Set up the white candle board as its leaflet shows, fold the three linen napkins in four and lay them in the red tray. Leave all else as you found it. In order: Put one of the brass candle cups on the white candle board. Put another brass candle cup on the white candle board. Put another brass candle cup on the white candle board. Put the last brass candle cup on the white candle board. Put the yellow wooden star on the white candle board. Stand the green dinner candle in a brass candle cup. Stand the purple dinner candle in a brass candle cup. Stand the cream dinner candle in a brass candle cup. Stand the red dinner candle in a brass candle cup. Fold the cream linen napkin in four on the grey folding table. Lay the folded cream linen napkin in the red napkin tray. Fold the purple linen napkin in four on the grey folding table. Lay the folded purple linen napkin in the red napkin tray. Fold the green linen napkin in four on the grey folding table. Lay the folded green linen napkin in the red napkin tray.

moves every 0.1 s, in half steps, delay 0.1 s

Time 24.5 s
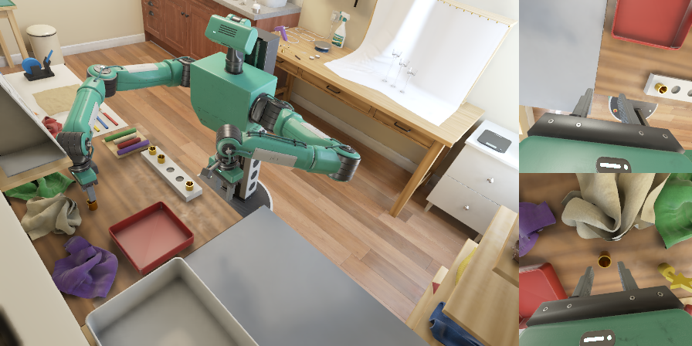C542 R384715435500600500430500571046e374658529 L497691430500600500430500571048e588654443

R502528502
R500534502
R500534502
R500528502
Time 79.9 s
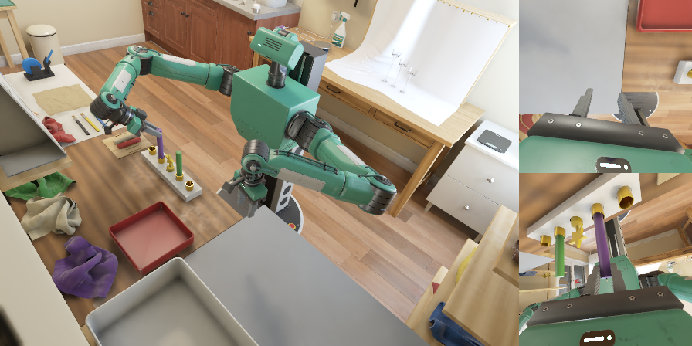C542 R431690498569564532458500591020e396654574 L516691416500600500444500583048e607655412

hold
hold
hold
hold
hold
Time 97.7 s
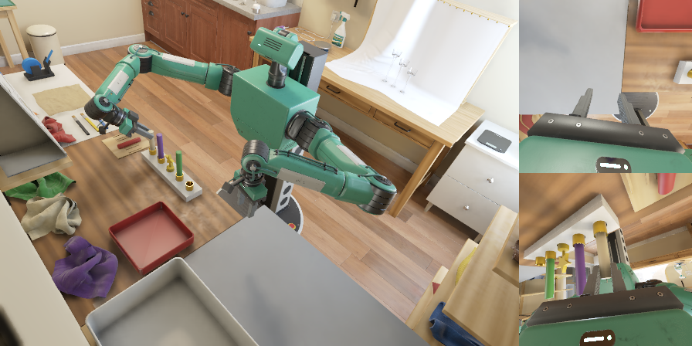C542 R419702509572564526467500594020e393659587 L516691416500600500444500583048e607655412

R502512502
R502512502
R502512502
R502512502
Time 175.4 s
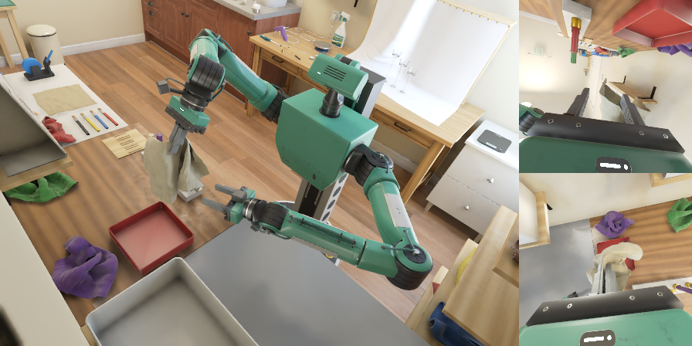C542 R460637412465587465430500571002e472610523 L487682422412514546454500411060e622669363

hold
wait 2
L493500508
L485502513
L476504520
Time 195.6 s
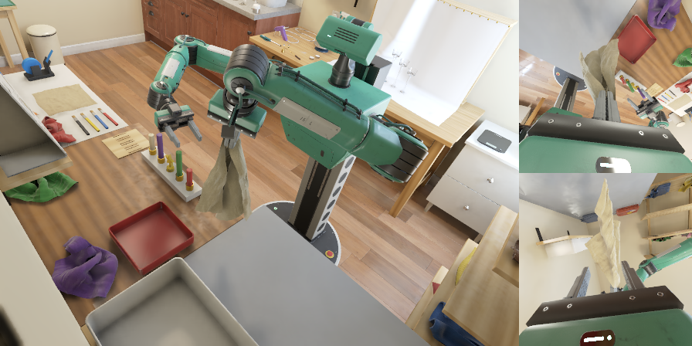C542 R467649438556517419582500557060e445637576 L499615400494596526408485535002e590597384

L508498499490532501500
L508498499490530503500
L506500496490530503500
L506500496492532501500
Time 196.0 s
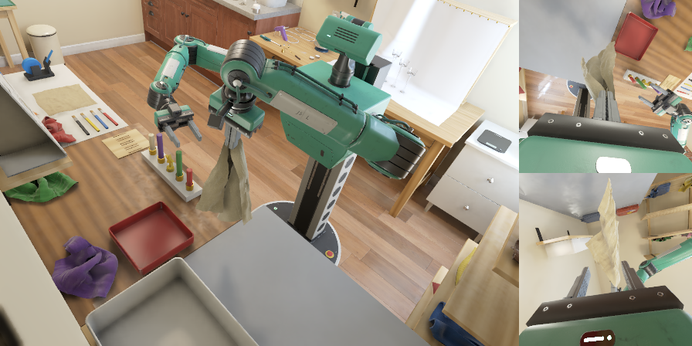C542 R467649439556517419582500557060e445637576 L500615399498598519419487557002e588596386

L506498498492532501500e493488512
L506498498490532501500e501478516
L506496498490530503500
L506498496490530503500
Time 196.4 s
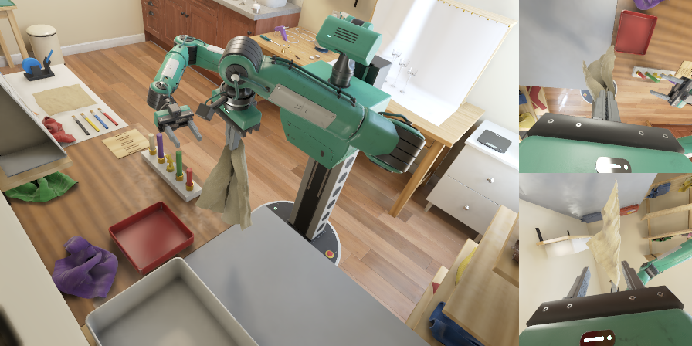C542 R467649439556517419582500557060e445637576 L500616399501599513436491576002e588594388

L506500496490532501500
L504500496492532501500e499488510
L504498496492530501500e505480512
L506496498492526503500
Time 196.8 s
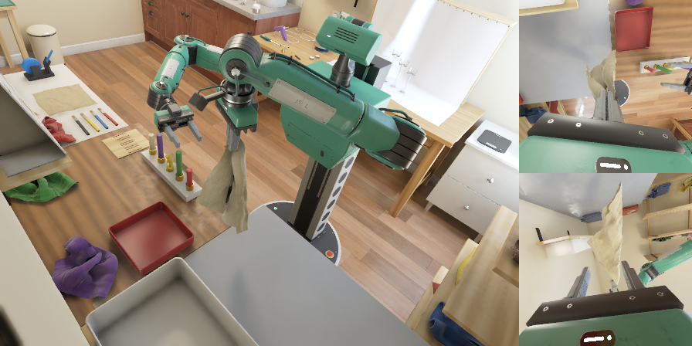C542 R467649438556517419582500557060e445637576 L500616398501600505458496591002e589591389

L506498498492522503500
L504500496494516502500
L502500498498512500500
hold
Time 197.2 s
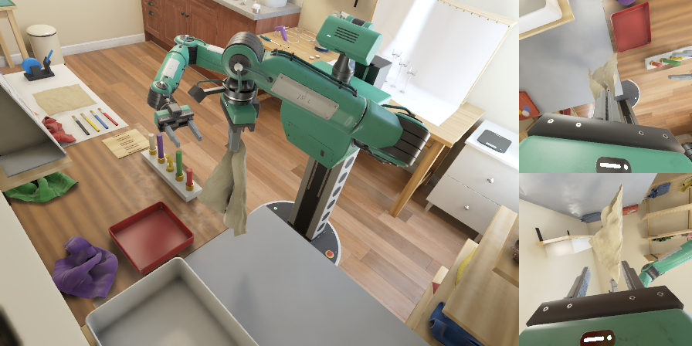C542 R467649439556517419582500557060e445637576 L501616397500600501470500595002e589590389

L504498500
hold
hold
hold
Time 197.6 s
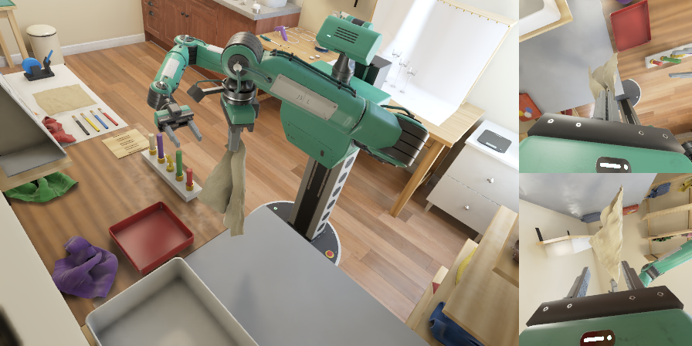C542 R467649439556517419582500557060e445637576 L501616397500600501471499596002e589591389

L504498500
hold
hold
hold
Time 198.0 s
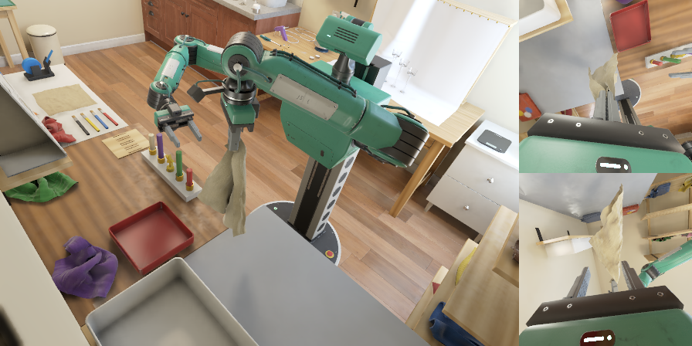C542 R467649439556517419582500557060e445637576 L501616397500600501471499596002e589591389

hold
hold
L506498498
hold
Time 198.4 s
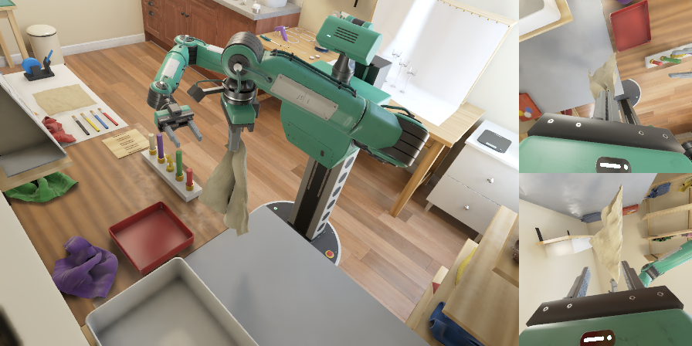C542 R467649439556517419582500557060e445637576 L501616397500600501471499596002e589591389

hold
hold
hold
hold
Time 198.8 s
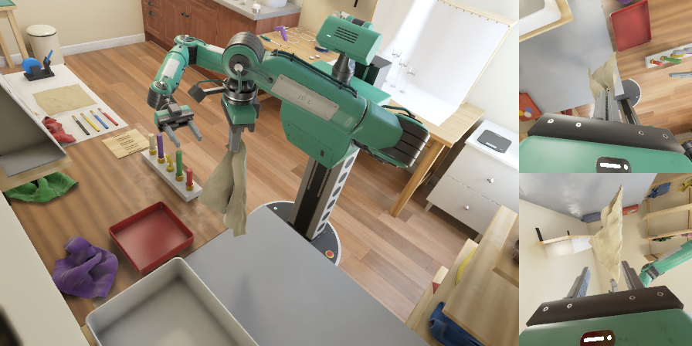C542 R467649439556517419582500557060e445637576 L501616397500600501471499596002e589591389

hold
hold
hold
hold
hold
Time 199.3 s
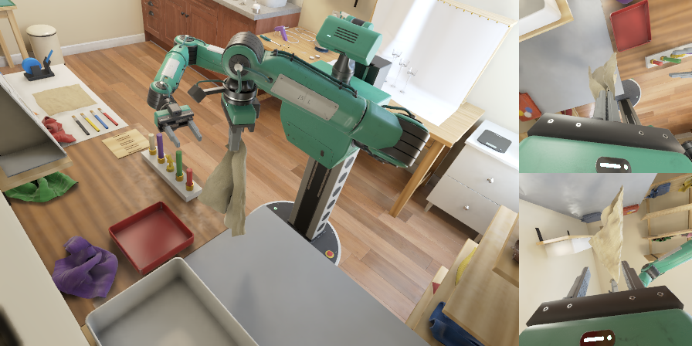C542 R467649439556517419582500557060e445637576 L501616397500600501471499596002e589591389

hold
hold
hold
hold
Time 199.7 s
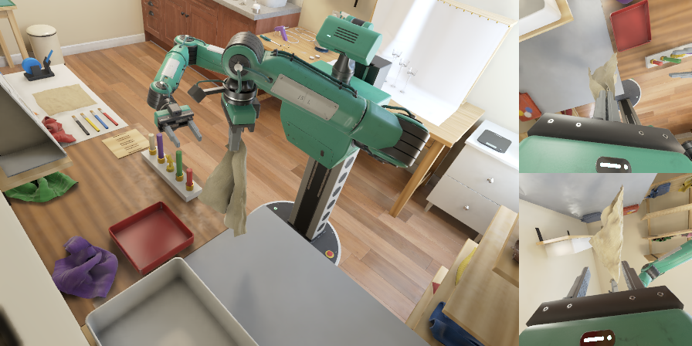C542 R467649439556517419582500557060e445637576 L501616397500600501471499596002e589591389

hold
hold
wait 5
R505500488502494502500
R506500474504488504497
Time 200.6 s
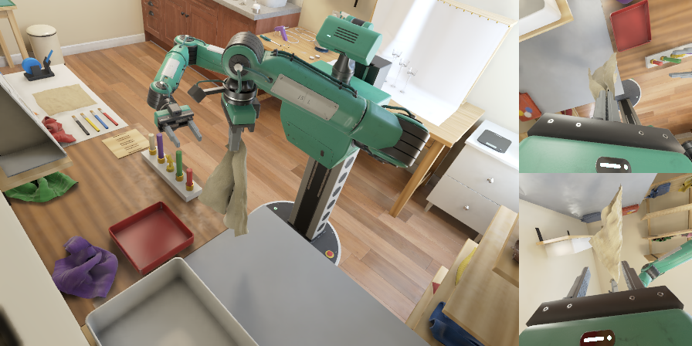C542 R467649439556517419582500557060e445637576 L501616397500600501471499596002e589591389

R505502458504482506500
R506504448505476508500e489488411 L504500498
R506506444505474508500e493482401
R506504442505472508500e498486394 Le498498504
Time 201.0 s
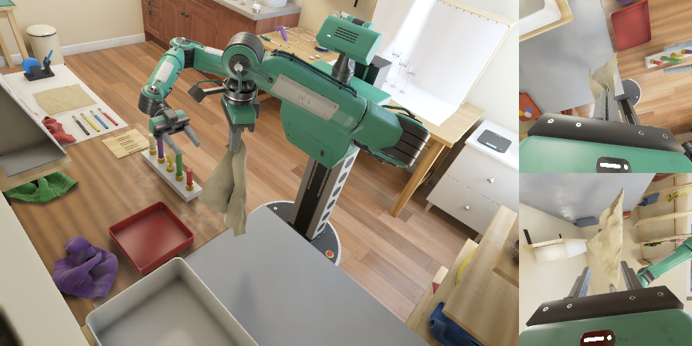C542 R468650430566522428574501568057e442635563 L501616397500600501471499596002e589591389

R506502442507472509500
R506502440507472511496
R506506440505472510500
R506506440505472508500
